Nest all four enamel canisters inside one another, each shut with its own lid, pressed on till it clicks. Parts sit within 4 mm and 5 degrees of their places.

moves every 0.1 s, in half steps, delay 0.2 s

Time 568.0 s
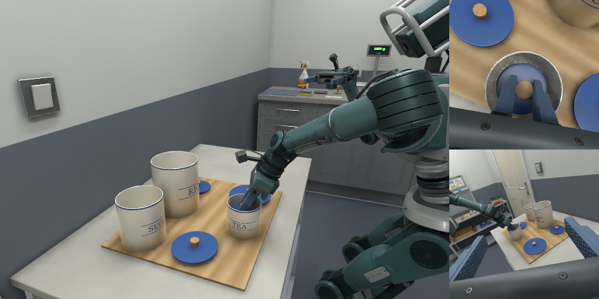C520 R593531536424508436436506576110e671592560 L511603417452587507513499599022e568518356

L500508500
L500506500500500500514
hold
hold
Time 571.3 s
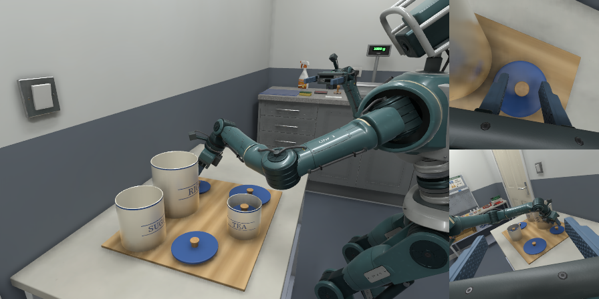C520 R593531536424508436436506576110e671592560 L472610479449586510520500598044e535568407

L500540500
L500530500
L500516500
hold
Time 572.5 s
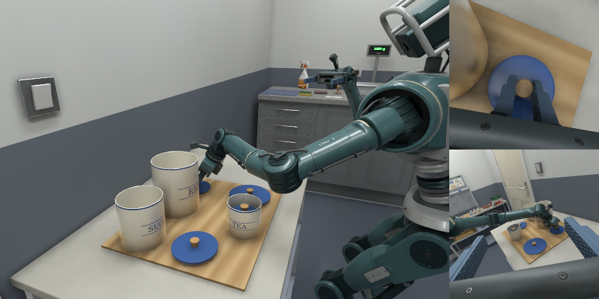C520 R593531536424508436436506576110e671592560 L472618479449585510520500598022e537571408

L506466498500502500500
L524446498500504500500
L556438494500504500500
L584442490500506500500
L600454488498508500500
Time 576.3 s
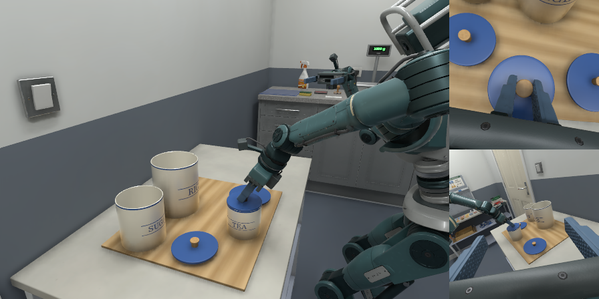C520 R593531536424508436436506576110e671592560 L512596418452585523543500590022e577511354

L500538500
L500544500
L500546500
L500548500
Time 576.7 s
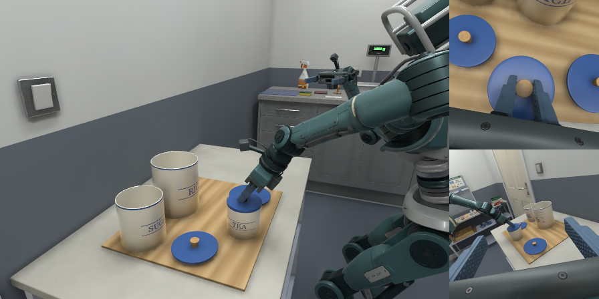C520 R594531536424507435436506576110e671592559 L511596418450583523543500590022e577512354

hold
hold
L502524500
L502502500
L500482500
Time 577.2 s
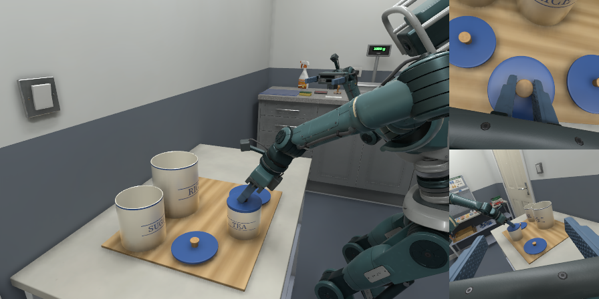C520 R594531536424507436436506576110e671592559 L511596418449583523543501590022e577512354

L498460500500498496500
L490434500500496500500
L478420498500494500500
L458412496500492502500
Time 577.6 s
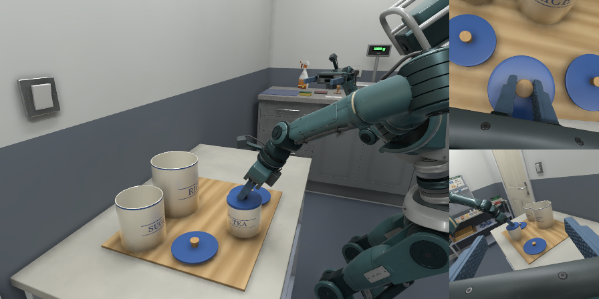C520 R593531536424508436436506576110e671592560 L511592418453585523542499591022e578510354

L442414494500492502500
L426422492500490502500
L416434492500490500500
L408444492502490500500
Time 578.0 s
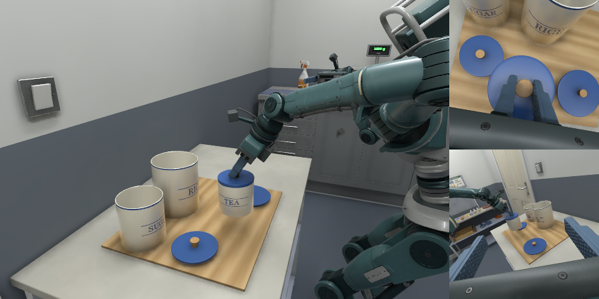C520 R593531536424508436436506576110e671592560 L504575417452585520537499593022e580507355

L404450490502488502500
L402456490500488504500
L404460490500490502500
L416470492500492502500
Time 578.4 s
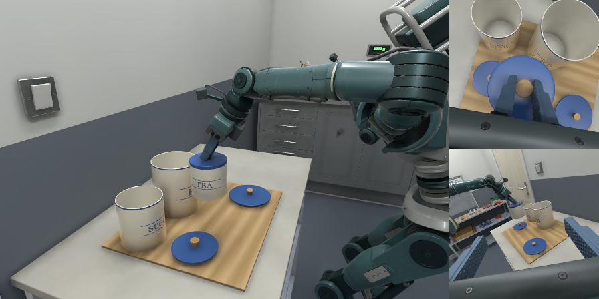C520 R593531536424508436436506576110e671592560 L485562415451585517530499595022e569512358

L432478492500492502500
L442482492500492502500
L440488490502494502500e470490534
L434496490502494502500e472462544
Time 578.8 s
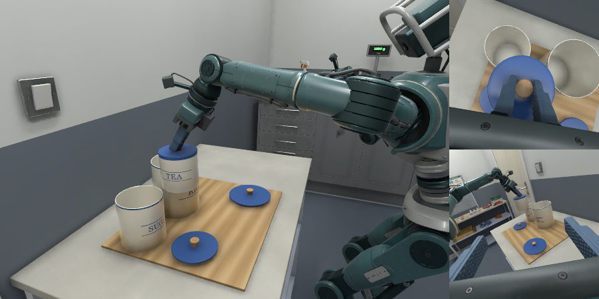C520 R593531536424508436436506576110e671592560 L467556413450586513524499597022e556521364

L438502494500494502500
L458514500
L478520500500498502500
L492512500
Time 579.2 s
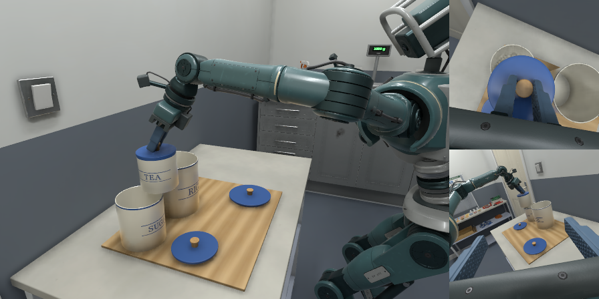C520 R593531536424508436436506576110e671592560 L454556410449586511519499598022e550517372

hold
hold
hold
hold
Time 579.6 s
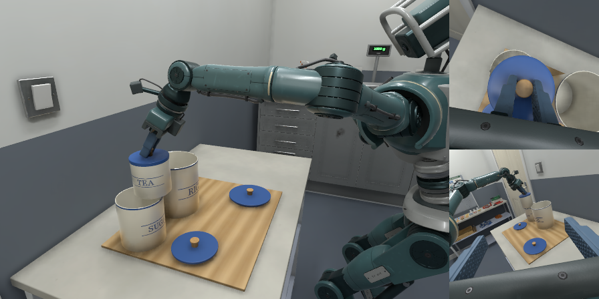C520 R593531536424508436436506576110e671592560 L451559410449585510518499598022e548516374

L482500496
L464502494500500502500
L458508492
L466512492500500504500
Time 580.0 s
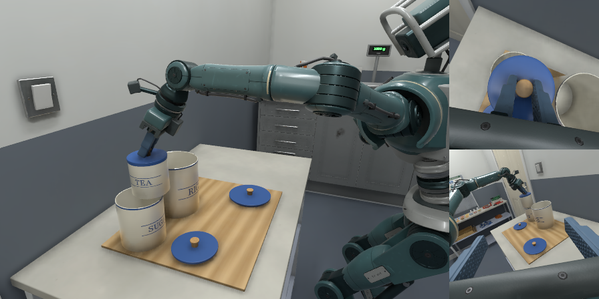C520 R593531536424508436436506576110e671592560 L449559410449585510518499598022e548516375

L480518494
L492526496
L500542500
L502556500
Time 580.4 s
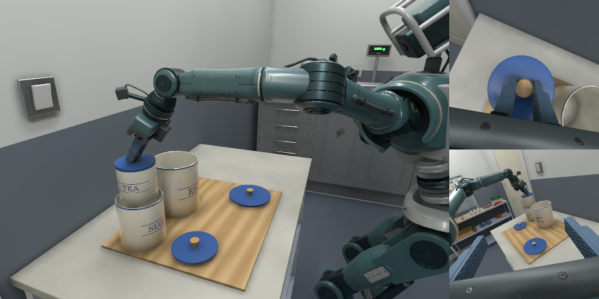C520 R593531536424508436436506576110e671592560 L443562409447584510519500598022e544516381

L502570500
L502580500
L502584498
L502580498500498500500
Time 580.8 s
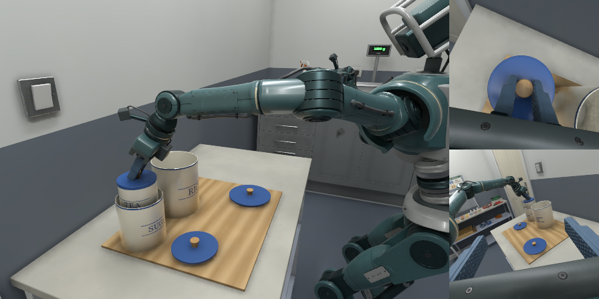C520 R593531536424508436436506576110e671592560 L443576409447584510519500598022e543519380

L502564500
L502546500
L500520500
hold
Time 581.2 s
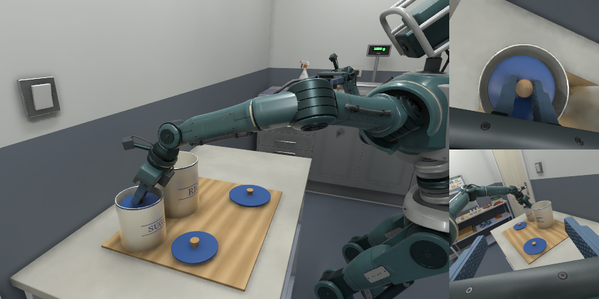C520 R593531536424508436436506576110e671592560 L443592409447584510518500598022e541524381

hold
hold
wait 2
L500498504498500500500
L500498506
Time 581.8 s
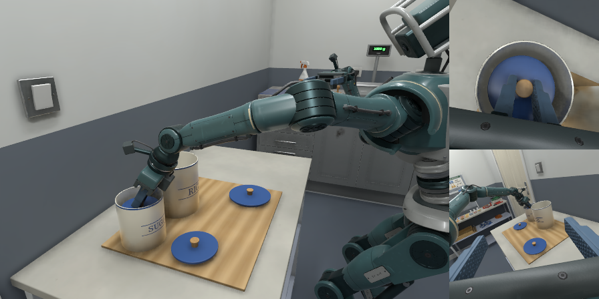C520 R593531536424508436436506576110e671592560 L443593409447584510518500598022e541525382

L500502504
L500506500
hold
L500504500500500500520
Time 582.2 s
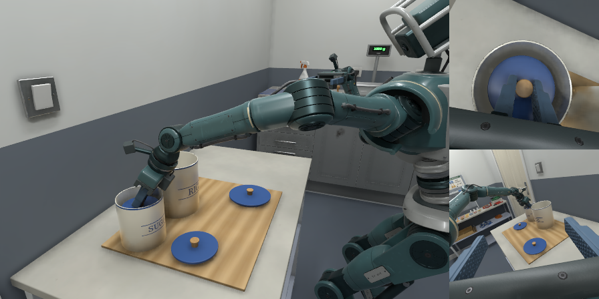C520 R593531536424508436436506576110e671592560 L443594409447584509518501598022e540524383

hold
hold
hold
hold
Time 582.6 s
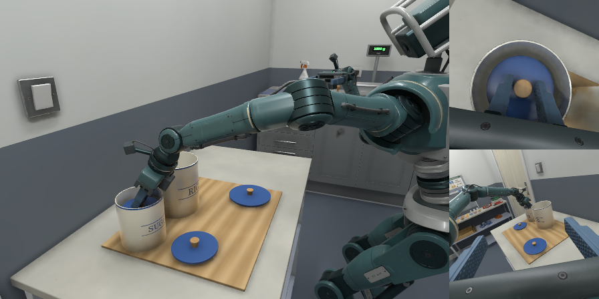C520 R593531536424508436436506576110e671592560 L443594410447584510518500598036e540524383

hold
L502500498
L502482498
L504458498
L516438498e522490468
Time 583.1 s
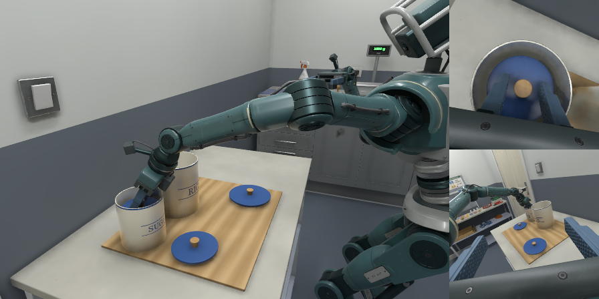C520 R593531536424508436436506576110e671592560 L443594409447584509518501598042e540524383

L530438492500498498500e530498454
L536460488e530516450
L536482486500498500500e530534450
L538496490e528566450
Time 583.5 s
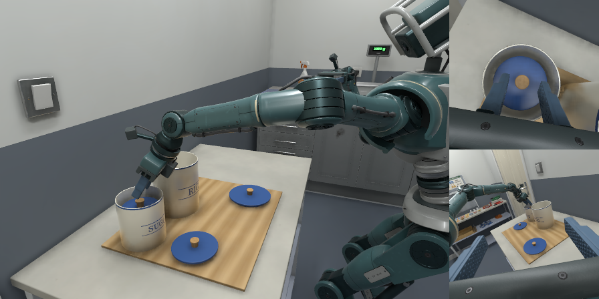C520 R593531536424508435436506576110e671592560 L446583408447584509517500598042e544523377

Re500498502 L536496494e522622460
L534494494e518648480
L542500480500496500503e522644496
L562510474498496500500e540634498
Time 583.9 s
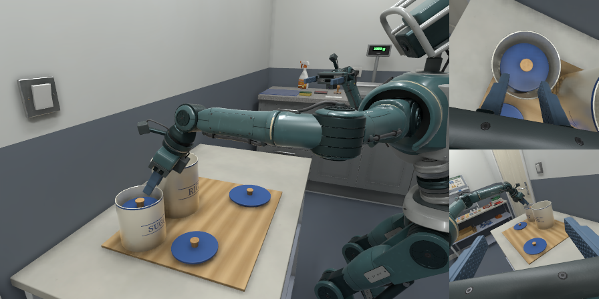C520 R593531536424508435436506576110e671592560 L454581406447585509517500599042e550538367

L580526464498494500500
L580550462498492500500
L572574466500492500500
L552592478500492500500
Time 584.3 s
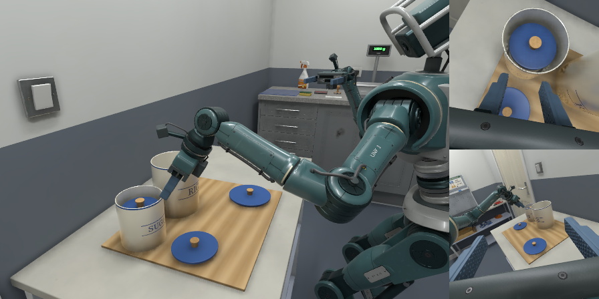C520 R593531536424508435436506576110e671592560 L467584402447585507514500599045e558566366

L530596486500494498500
L514584494
L506560498500498500500
L502532500
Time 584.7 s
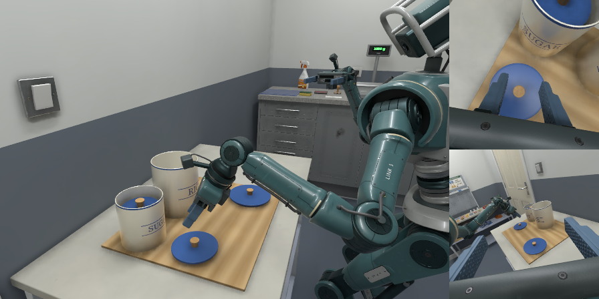C520 R593531536424508435436506576110e671592560 L478602397447585505509500600045e571582365

hold
hold
hold
L502518502
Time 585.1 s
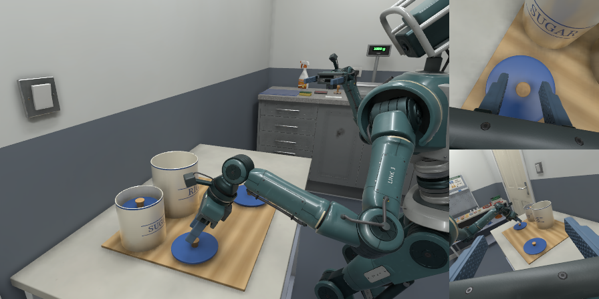C520 R593531536424508436436506576110e671592560 L479610397447585504508500600045e574585366

L502536504500500498500
L502540504
L500528502
L502518500
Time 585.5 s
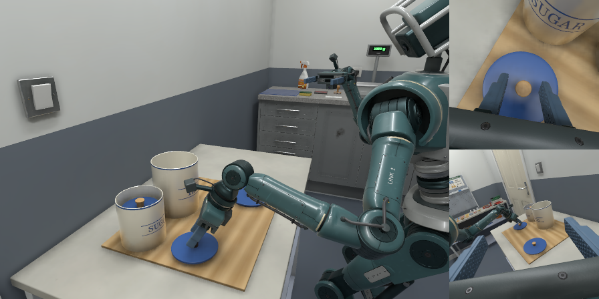C520 R593531536424508436436506576110e671592560 L479615398448585504508500600045e575586366

hold
L500500500
hold
hold
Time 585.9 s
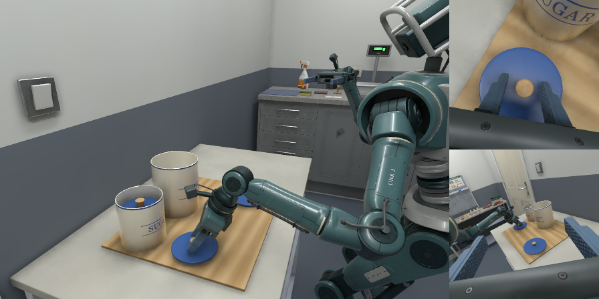C520 R593531536424508436436506576110e671592560 L479618398448585504508500600045e576587367

hold
L500500500500500500460
L500500500500500500460
L500500500500500500460
L500500500500500500465
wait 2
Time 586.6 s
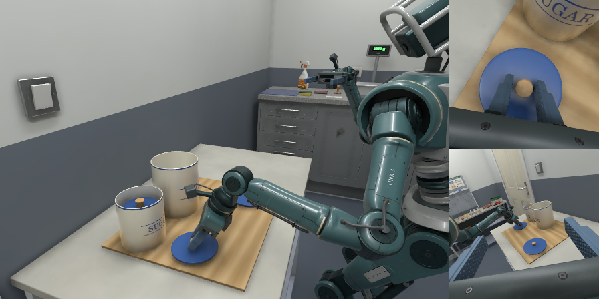C520 R593531536424508436436506576110e671592560 L479618398448585504508500600026e576587367

L500488500
L500470500
L498444500
L498420500
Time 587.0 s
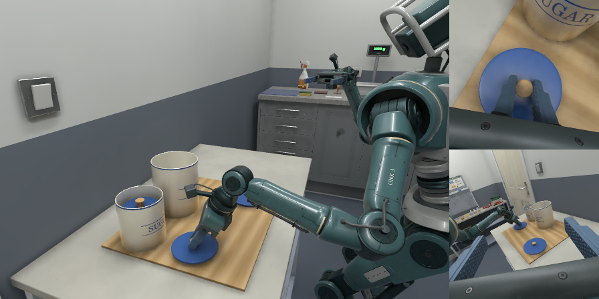C520 R593531536424508436436506576110e671592560 L479617398448585504508500600022e576586366

L496402502
L494398502500502500500
L490398504
L484398506
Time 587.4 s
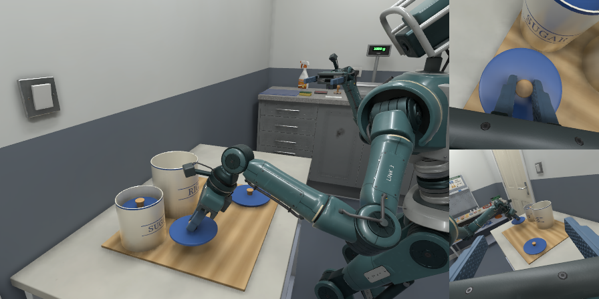C520 R593531536424508436436506576110e671592560 L479601398448585504508500600022e571581365

L474408508
L464424512
L452454518
L438488524500502500500
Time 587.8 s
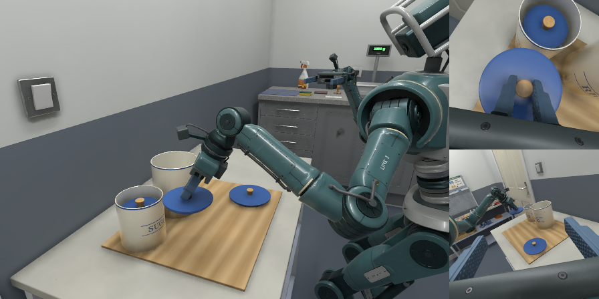C520 R593531536424508436436506576110e671592560 L475580399448585505508500600022e562570365

L428514528
L426524526e468376504
L430526520e472350518
L442522518500500500500e470368538
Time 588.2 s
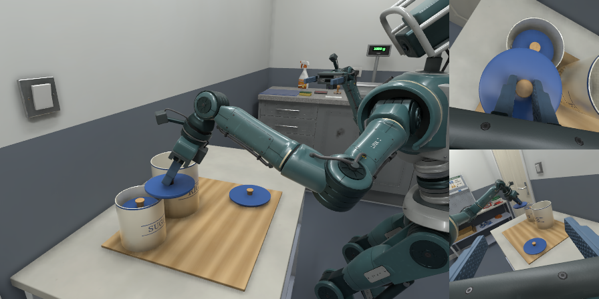C520 R593531536424508436436506576110e671592560 L463575403448586505509500600022e553554366

L456512510e474422542
L478510510e484468526
hold
hold
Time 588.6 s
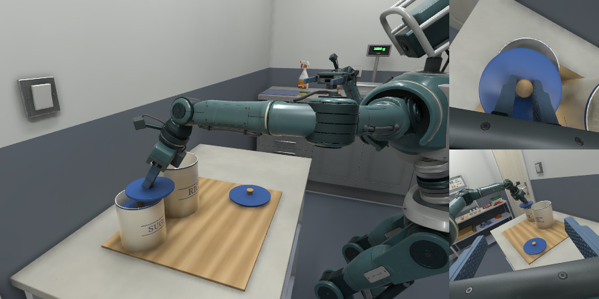C520 R593531536424508436436506576110e671592560 L450579407448585504509501600022e547528372

L500502500
hold
hold
L486504502
